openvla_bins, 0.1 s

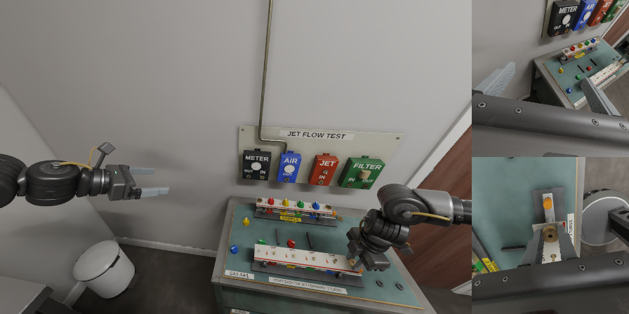R 403 362 539, 0 84 55, -2 55 -84, 24. L -245 72 486, 65 9 75, 67 40 -63, 110. Base. Camera 714, 0 -84 -55

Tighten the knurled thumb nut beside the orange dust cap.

128 128 128 128 164 151 41 128 128 128 128 128 128 255 128 128 128
